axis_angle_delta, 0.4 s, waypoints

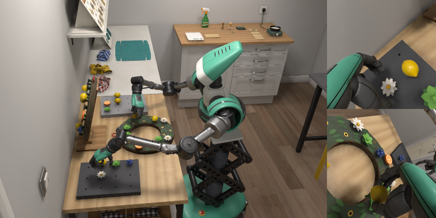R 512 -84 120, 27 6 -96, -24 97 -1, 32, tips 15 22 124, 24 69 125, 6 69 125, -10 43 56, -22 42 51. L 711 315 97, 0 0 -100, -99 11 0, 62, tips 15 -8 125, 24 -85 125, 6 -85 125, -10 -40 66, -21 -39 60. Base. Camera 583 1560 1271, -12 -82 -56, -99 13 2

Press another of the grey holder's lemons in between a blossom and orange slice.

right position: 1.6 15.3 0.0; rotation: 0.05 0.02 1.00 11.6; gripper: 1.8; thumb: 0.0 1.1 -0.2; index: -0.1 -0.6 -0.1; middle: 0.0 -0.6 -0.2; ring: 0.0 0.1 0.0; little: 0.0 0.0 0.0
left position: 1.3 1.1 -0.2; rotation: 0.22 -0.21 0.95 1.9; gripper: 6.2; thumb: 0.0 0.0 0.0; index: 0.0 0.0 0.0; middle: 0.0 0.0 0.0; ring: 0.0 0.0 0.0; little: 0.0 0.0 0.0
